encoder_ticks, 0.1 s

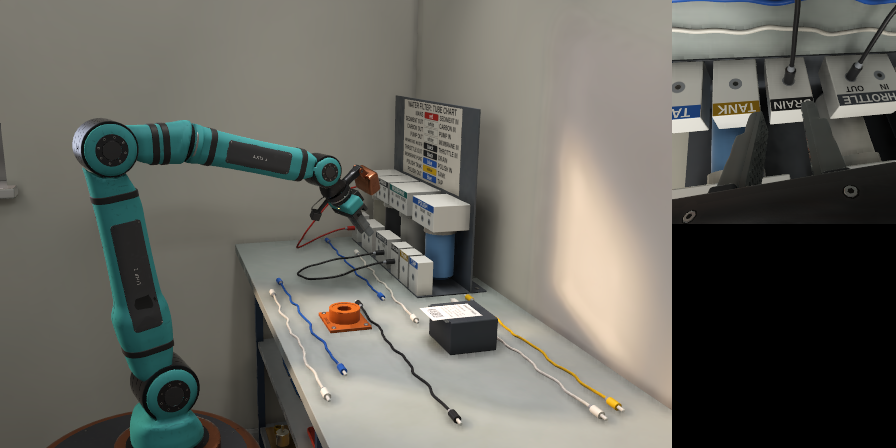R joints -13 -14 119 0 37 1, 627 128 155, 60 13 -79, -22 98 0, 29. Camera -33 -1621 623, 30 92 -24, 95 -31 0
1902,1889,3398,2042,2474,2055,29

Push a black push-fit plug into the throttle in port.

1963,1888,3370,2187,2575,1798,29
